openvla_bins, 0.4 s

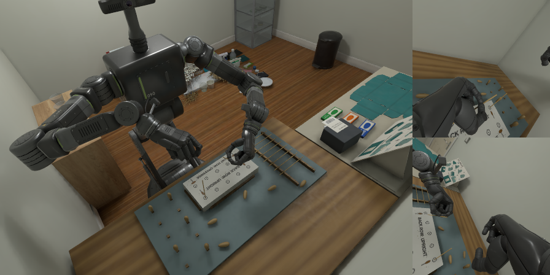R -55 66 747, 33 80 51, 90 -10 -43, 19, tips 16 23 106, 17 70 107, 6 44 74, -10 40 66, -21 39 59. L 80 87 892, -79 59 15, -41 -70 59, 0, tips 17 -39 106, 19 -52 108, 6 -45 65, -10 -42 58, -21 -41 52. Base. Camera 878, -10 -68 -72

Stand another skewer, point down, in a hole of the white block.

128 128 128 128 128 128 52 128 128 128 128 128 128 128 128 128 128 128 128 128 128 128 74 130 122 96 97 164 0 128 128 128 128 128 128 128 128 128 128 128 128 128 128 128 128 128 128
